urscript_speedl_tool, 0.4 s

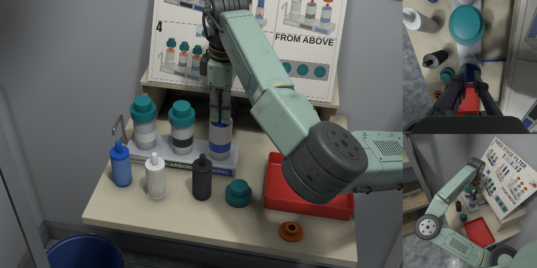R 53 633 818, 0 100 0, 25 0 97, 12. Base. Camera 791, 1 65 76, 100 -1 0

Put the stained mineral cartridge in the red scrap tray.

speedl(in_tool([-0.002, 0.002, -0.071, 0.00, 0.00, 0.00]), a=5)
rq_move(236)
set_base([0.000, 0.000, 0.000])
